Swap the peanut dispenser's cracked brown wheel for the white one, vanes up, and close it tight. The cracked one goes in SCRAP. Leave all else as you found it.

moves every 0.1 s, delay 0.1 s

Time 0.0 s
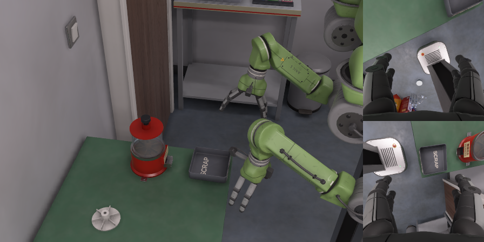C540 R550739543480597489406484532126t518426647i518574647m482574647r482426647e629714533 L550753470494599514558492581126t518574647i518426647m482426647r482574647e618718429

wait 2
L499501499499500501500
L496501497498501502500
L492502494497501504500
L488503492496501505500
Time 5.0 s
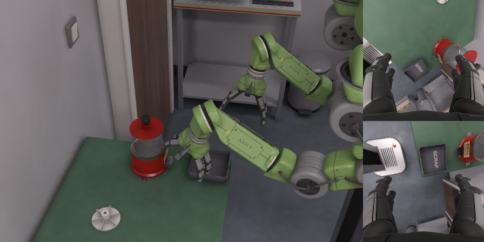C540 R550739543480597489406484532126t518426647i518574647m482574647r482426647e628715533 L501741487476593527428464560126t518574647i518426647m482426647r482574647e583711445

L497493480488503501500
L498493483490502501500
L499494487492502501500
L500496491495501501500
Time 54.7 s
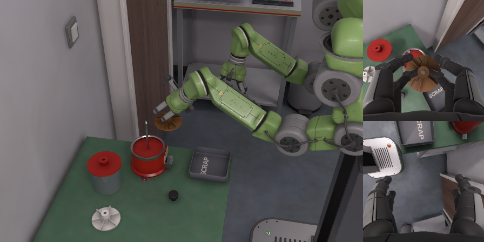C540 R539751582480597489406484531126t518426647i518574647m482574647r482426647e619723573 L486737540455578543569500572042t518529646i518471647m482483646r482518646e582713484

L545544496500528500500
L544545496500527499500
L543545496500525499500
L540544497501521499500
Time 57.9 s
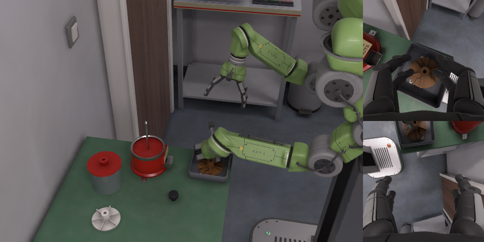C540 R539751582480597489406484531126t518426647i518574647m482574647r482426647e619723573 L522780537487578562598500520050t518533646i518467647m482470646r482530646e603724476

L462486475500486500500
L456493469500481500500
L453497468499477500500
L452499468499475500500
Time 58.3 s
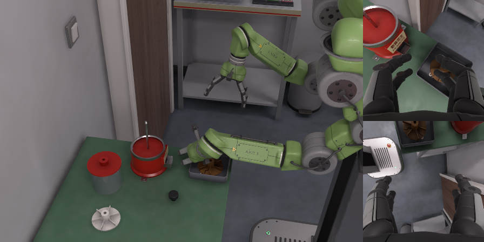C540 R539751582480597489406484531126t518426647i518574647m482574647r482426647e619723573 L505775525474578557591499542049t518532646i518468647m482468647r482532646e598723477

L452500467500474501500
L452502467500474501500
L452504468499474501500
L452504468499476501500
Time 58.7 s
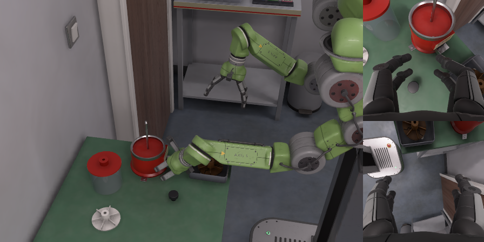C540 R539751582480597489406484531126t518426647i518574647m482574647r482426647e619723573 L483775510455578544568499573049t519532646i518468647m482468647r482532646e590724478

L452504468499478501500
L451504468499480501500
L452504467499482500500
L452504467499485500500
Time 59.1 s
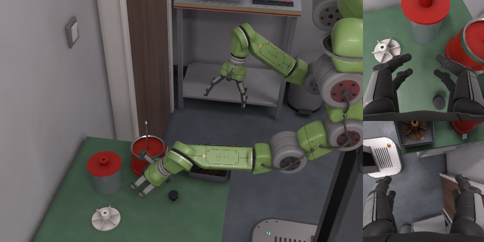C540 R538751582480597489406484531126t518426647i518574647m482574647r482426647e619723573 L461778495444578527542499591049t518532646i518468647m482468647r482532646e576723477

L452505468499487501500
L454505470500491501500
L458504473500494501500
L468502479499496501500
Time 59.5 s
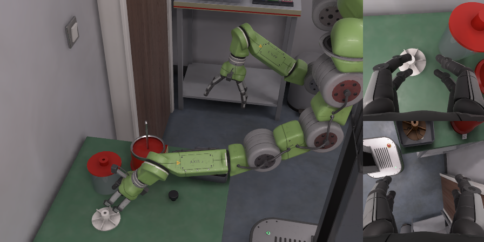C540 R538751581480597489406484531126t518426647i518574647m482574647r482426647e619723573 L440780481440578518527499596049t518532646i518468647m482468647r482532646e556718475

L480501485
L491500493
hold
hold
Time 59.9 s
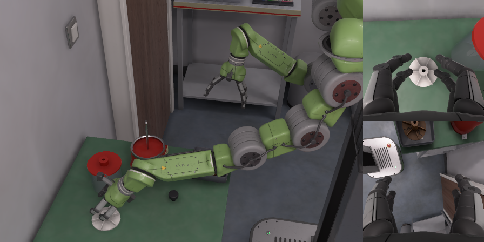C540 R538751581480597489406484531126t518426647i518574647m482574647r482426647e619723573 L432781475439578516525499597049t518532646i518468647m482468647r482532646e545713472

hold
hold
hold
L500499501
L500499501
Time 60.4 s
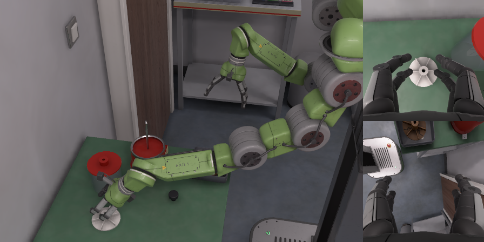C540 R538751581480597489406484531126t518426647i518574647m482574647r482426647e619723573 L432781475439578516525500597049t518532646i518468647m482468647r482532646e545713472

hold
hold
L500503501
L499507502
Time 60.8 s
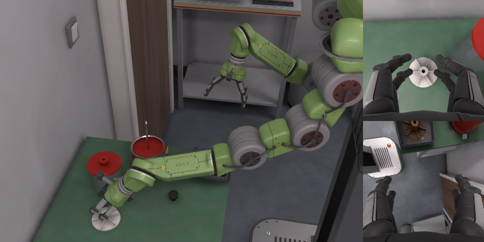C540 R539751581480597489406484531126t518426647i518574647m482574647r482426647e619723573 L432781475439578516525500597049t518532646i518468647m482468647r482532646e545713472

L500512502
L500516501
L501515500
L501510500
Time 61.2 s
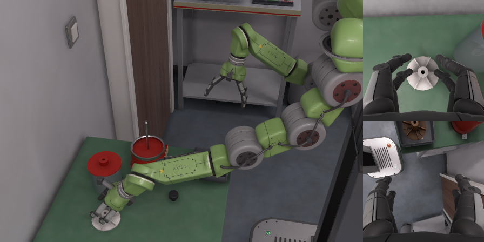C540 R538751581480597489406484531126t518426647i518574647m482574647r482426647e619723573 L431787476439578516525500597049t518532646i518468647m482468647r482532646e543713472

L502505500
hold
hold
hold
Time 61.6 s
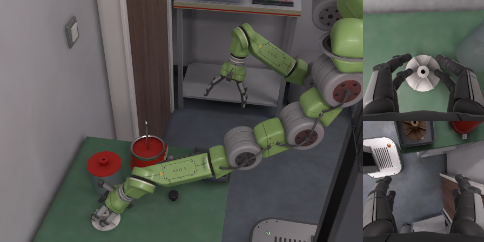C540 R539751581480597489406484531126t518426647i518574647m482574647r482426647e619723573 L432789476439578516525500597049t519532646i518468647m482468647r482532646e542713472

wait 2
Lm500510501r500491502
Lm500515498r500487499
Lm500515497r500485498
Lm500515496r500485496
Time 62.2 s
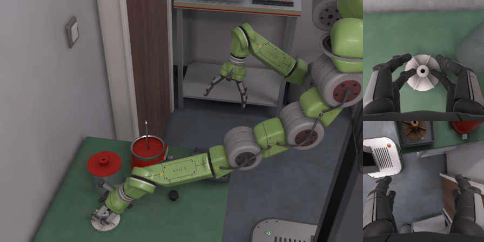C540 R538751581480597489406484531126t518426647i518574647m482574647r482426647e619723573 L432789476439578516525500597049t519532646i518468647m482479646r482523647e542713472

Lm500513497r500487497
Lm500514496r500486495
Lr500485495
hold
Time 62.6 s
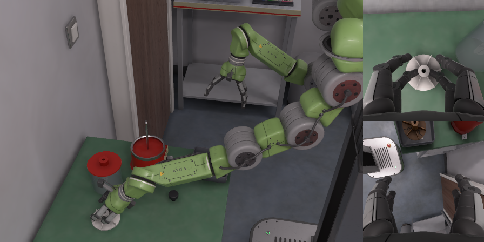C540 R538751581480597489406484531126t518426647i518574647m482574647r482426647e619723573 L432789476439578516525500597049t518532646i518468647m482483646r482519646e542713472

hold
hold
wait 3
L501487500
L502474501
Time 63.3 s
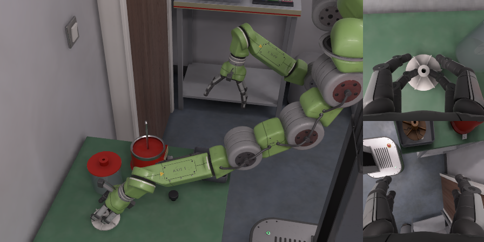C540 R538751581480597489406484531126t518426647i518574647m482574647r482426647e619723573 L432788476439578516525500597049t518532646i518468647m482483646r482518646e543713472

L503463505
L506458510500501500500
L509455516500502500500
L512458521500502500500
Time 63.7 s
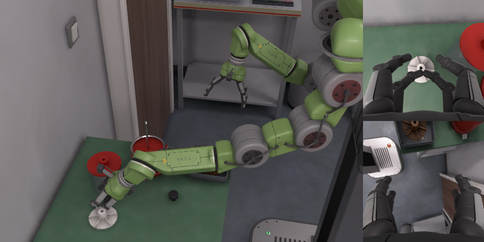C540 R539751581480597489406484531126t518426647i518574647m482574647r482426647e619723573 L433773479439578516525500597049t519532646i518468647m482493643r482507642e547712473

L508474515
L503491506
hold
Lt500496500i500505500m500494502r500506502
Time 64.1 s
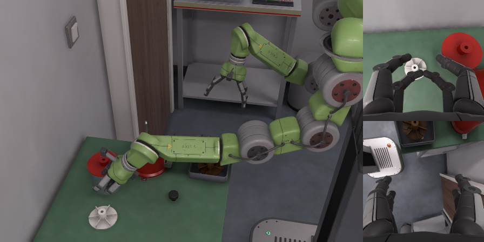C540 R539751582480597489406484531126t518426647i518574647m482574647r482426647e619723573 L436764484439578517527500596049t518532646i518468647m482493643r482507642e551711475

L498503497t500499500i500502500m500476504r500524505
L495508493
L492512492i500499500r500517502
L492515492500499500500
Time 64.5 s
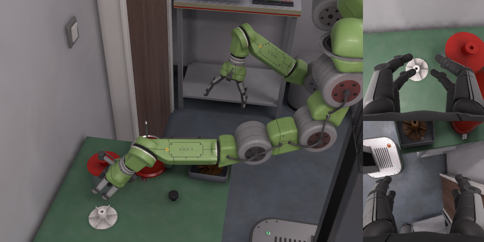C540 R539751581480597489406484531126t518426647i518574647m482574647r482426647e619723573 L434767482439578517527500596045t518531646i518470647m482473646r482527647e549711475

L492518492
L493523492500499500500
L494524493
L496522495500499500500
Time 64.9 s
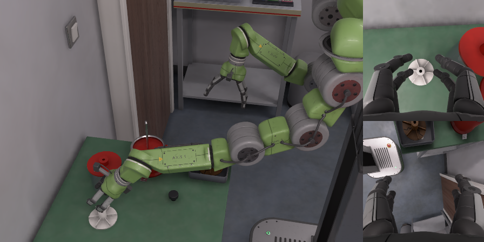C540 R538751581480597489406484531126t518426647i518574647m482574647r482426647e619723573 L429777478440578516526500597046t519531646i518469647m482470646r482531646e542710473

L498519497
L500517499
L501515500
L501512500
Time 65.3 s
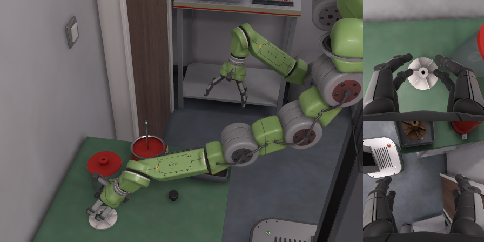C540 R538751581480597489406484531126t518426647i518574647m482574647r482426647e619723573 L428785477440578516525500597046t518531646i518469647m482470646r482531646e540710472

L501509500
L502508501
L502505501
hold
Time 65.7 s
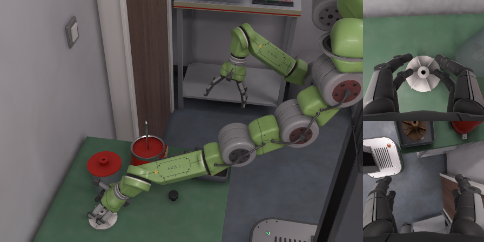C540 R538751581480597489406484531126t518426647i518574647m482574647r482426647e619723573 L429790477440578516525500597046t518531646i518469647m482470646r482531646e538710472

hold
Lm500503500r500497500
Lm500507502r500493502
Lm500514498r500486498
Lm500515497r500485497
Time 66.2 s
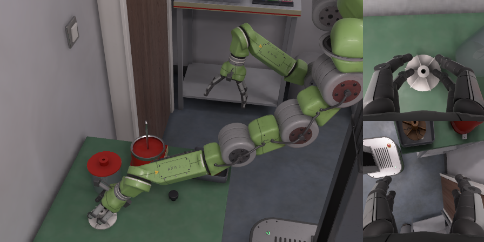C540 R539751581480597489406484531126t518426647i518574647m482574647r482426647e619723573 L429790477439578516525500597046t518531646i518469647m482474647r482527648e538710472

Lm500515496r500485496
Lm500514496r500486496
Lm500514495r500485495
Lm500514495
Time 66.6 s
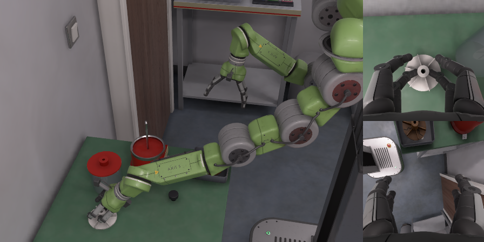C540 R538751581480597489406484531126t518426647i518574647m482574647r482426647e619723573 L429790477439578516525500597046t518531646i518469647m482482646r482518646e538710472

Lr500486495
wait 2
L501487500
L501474500
L502466501
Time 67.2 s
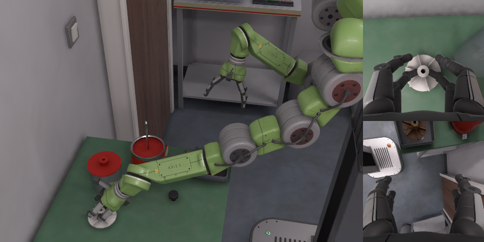C540 R538751581480597489406484531126t518426647i518574647m482574647r482426647e619723573 L428786477439578516525500597046t518531646i518469647m482482646r482518646e538710472

L504462504
L507457511
L511454518500501500500
L514456524500503500500
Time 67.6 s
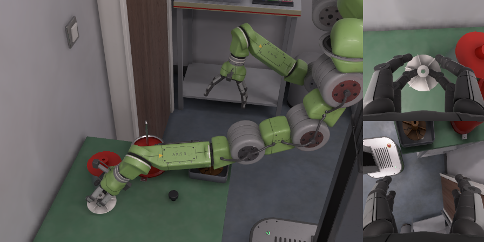C540 R539751581480597489406484531126t518426647i518574647m482574647r482426647e619723573 L431766481439578516525500597046t518531646i518469647m482482646r482518646e546709475

L516459529500503500500
L519463532500503500500
L520466535500504500500
L521469537500505500500
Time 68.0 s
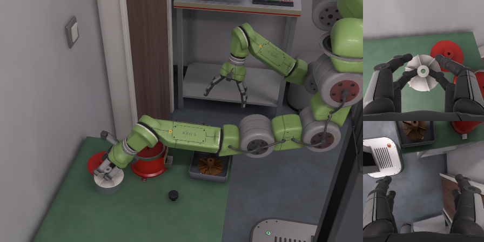C540 R539751581480597489406484531126t518426647i518574647m482574647r482426647e619723573 L438750495440578519530500595046t518531646i518469647m482482646r482518646e553707479

L522470539500504499500
L523473540500504499500
L524475541501505500500
L524478541501505500500e511498511
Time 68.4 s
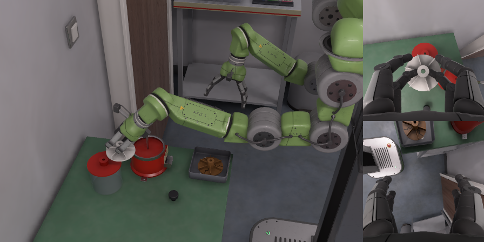C540 R539751582480597489406484531126t518426647i518574647m482574647r482426647e619723573 L446739510441578522535501594046t518531646i518469647m482482646r482518646e558705483

L524480542500504499500e509498512
L525483543500504499500e508498513
L525486543500504500500
L523493540500503500500
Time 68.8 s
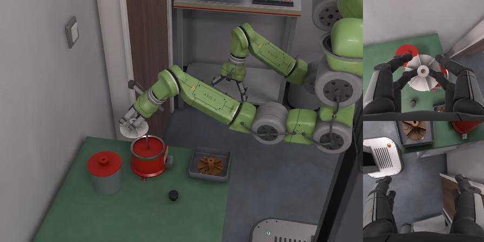C540 R539751582480597489406484531126t518426647i518574647m482574647r482426647e619723573 L457731529442578525540500591046t518531646i518469647m482482646r482518646e562704488

L520500533
L512508519
L505512507501501500500
L502509501
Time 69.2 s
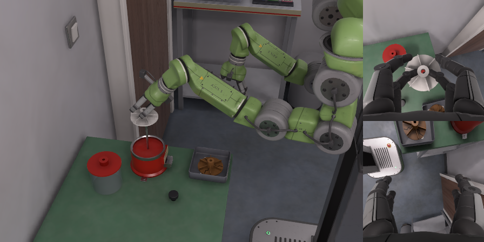C540 R539751582480597489406484531126t518426647i518574647m482574647r482426647e619723573 L463733541443578526542501591046t518531646i518469647m482482646r482518646e566704493

hold
hold
hold
hold
hold
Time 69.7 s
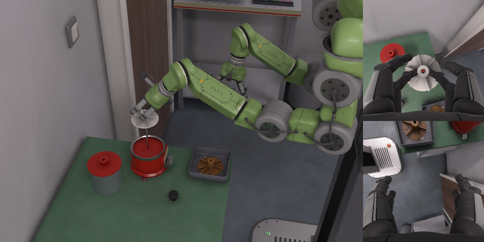C540 R539751582480597489406484531126t518426647i518574647m482574647r482426647e619724573 L463734541443578527543500590046t518531646i518469647m482482646r482518646e566705492

hold
hold
L501499498
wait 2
L501499500
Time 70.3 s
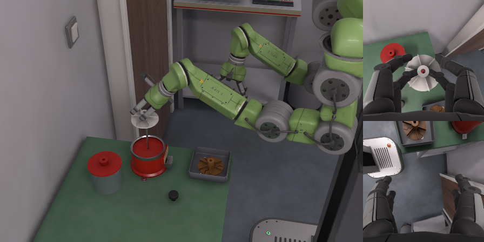C540 R539751582480597489406484531126t518426647i518574647m482574647r482426647e619724573 L463734541443578527543500590046t518531646i518469647m482482646r482518646e566705492

L502500500
L503502501
L503505501
L502509500
L501514499
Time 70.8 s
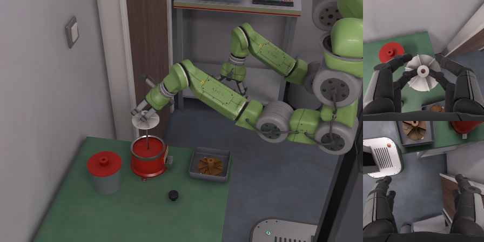C540 R539751582480597489406484531126t518426647i518574647m482574647r482426647e619724573 L464736541443578527543500590046t518531646i518469647m482482646r482518646e567706492

L501520499
L501527499
L501534499
L501537499
